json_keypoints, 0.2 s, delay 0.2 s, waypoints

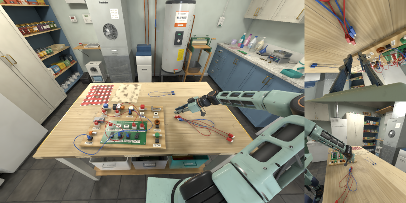R 550 -23 83, 27 62 -74, -92 40 1, 25. Base. Camera 3 140 675, 73 5 -68, 6 -100 0
{"arm": {"points": [518.2, -97.0, 172.0, 571.0, -31.8, 83.3, 529.8, -13.6, 83.6]}, "base": [0.0, 0.0, 0.000]}

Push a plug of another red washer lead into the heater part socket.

{"arm": {"points": [520.3, -100.6, 156.2, 567.1, -30.9, 67.5, 524.4, -16.6, 67.7]}, "base": [0.1, -0.3, 0.000]}
